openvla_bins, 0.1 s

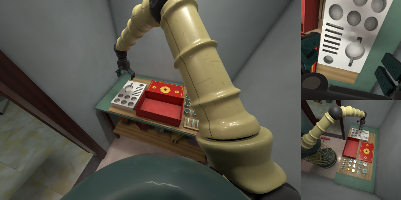R -204 -194 854, 0 69 73, -95 -22 21, 112. Base. Head -14 47. Camera 732, 0 -69 -73

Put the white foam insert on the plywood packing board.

done
